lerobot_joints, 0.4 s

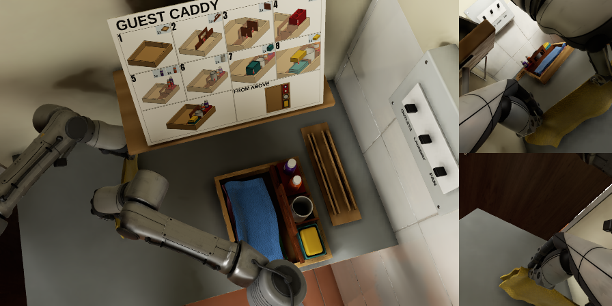R joints 71 7 -55 78 76 -66 -18, 604 232 1002, 0 4 -100, -5 100 4, 0, tips 18 46 133, 26 60 136, 7 60 135, -11 54 131. L joints 79 49 -77 61 128 -63 -70, 770 239 1002, 7 -2 -100, -8 100 -3, 0, tips 18 -46 132, 25 -61 135, 7 -63 136, -11 -56 131. Torso joints 774. Base. Camera 414 -76 2083, 34 3 -94, 11 -99 1
{"right_j1.pos": 71.2, "right_j2.pos": 7.4, "right_j3.pos": -55.2, "right_j4.pos": 78.5, "right_j5.pos": 76.3, "right_j6.pos": -66.4, "right_j7.pos": -18.2, "right_grip.pos": 0, "right_thumb_x.pos": 17.9, "right_thumb_y.pos": 45.7, "right_thumb_z.pos": 132.8, "right_index_x.pos": 25.6, "right_index_y.pos": 60.3, "right_index_z.pos": 135.7, "right_middle_x.pos": 6.7, "right_middle_y.pos": 59.5, "right_middle_z.pos": 135.1, "right_ring_x.pos": -11.1, "right_ring_y.pos": 53.9, "right_ring_z.pos": 131.2, "left_j1.pos": 79.0, "left_j2.pos": 49.3, "left_j3.pos": -76.5, "left_j4.pos": 60.6, "left_j5.pos": 127.8, "left_j6.pos": -62.9, "left_j7.pos": -70.2, "left_grip.pos": 0, "left_thumb_x.pos": 18.0, "left_thumb_y.pos": -46.2, "left_thumb_z.pos": 132.0, "left_index_x.pos": 25.3, "left_index_y.pos": -61.2, "left_index_z.pos": 135.3, "left_middle_x.pos": 6.9, "left_middle_y.pos": -62.9, "left_middle_z.pos": 135.8, "left_ring_x.pos": -11.1, "left_ring_y.pos": -56.0, "left_ring_z.pos": 131.5, "t1.pos": 774.0, "forward.pos": 0.0, "left.pos": 0.0, "turn_left.pos": 0.0}

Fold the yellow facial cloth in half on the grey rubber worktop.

{"right_j1.pos": 69.0, "right_j2.pos": 10.6, "right_j3.pos": -55.3, "right_j4.pos": 86.5, "right_j5.pos": 76.1, "right_j6.pos": -68.0, "right_j7.pos": -16.2, "right_grip.pos": 0, "right_thumb_x.pos": 20.9, "right_thumb_y.pos": 70.7, "right_thumb_z.pos": 120.8, "right_index_x.pos": 21.7, "right_index_y.pos": 43.4, "right_index_z.pos": 128.5, "right_middle_x.pos": 6.3, "right_middle_y.pos": 51.5, "right_middle_z.pos": 131.2, "right_ring_x.pos": -11.1, "right_ring_y.pos": 54.5, "right_ring_z.pos": 130.8, "left_j1.pos": 79.4, "left_j2.pos": 54.1, "left_j3.pos": -79.0, "left_j4.pos": 72.7, "left_j5.pos": 126.0, "left_j6.pos": -56.5, "left_j7.pos": -62.0, "left_grip.pos": 0, "left_thumb_x.pos": 20.0, "left_thumb_y.pos": -68.5, "left_thumb_z.pos": 121.5, "left_index_x.pos": 22.6, "left_index_y.pos": -45.2, "left_index_z.pos": 128.3, "left_middle_x.pos": 6.2, "left_middle_y.pos": -52.8, "left_middle_z.pos": 131.2, "left_ring_x.pos": -11.1, "left_ring_y.pos": -56.4, "left_ring_z.pos": 131.5, "t1.pos": 774.0, "forward.pos": 0.1, "left.pos": 0.2, "turn_left.pos": 0.0}
